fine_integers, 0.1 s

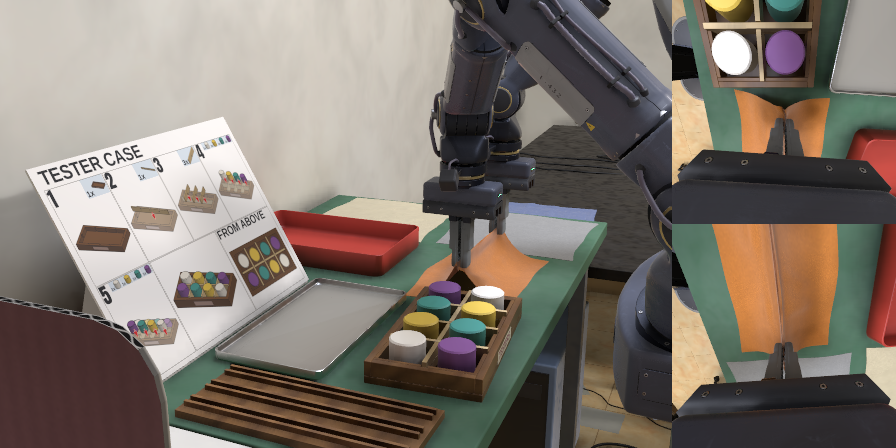R 436 -206 62, 0 0 -100, 100 4 0, 3. L 428 -17 62, 0 -1 -100, 100 5 0, 3. Base. Camera -7 1102 472, 48 -83 -28, -87 -50 -2
43638,-20648,6179,-21712,-22663,-30,266,42753,-1703,6217,21593,22769,-78,278,0,0,0

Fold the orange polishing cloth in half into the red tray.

43628,-20611,8566,-21728,-22676,7,578,42692,-1708,8538,21613,22784,-71,579,14,-9,-1
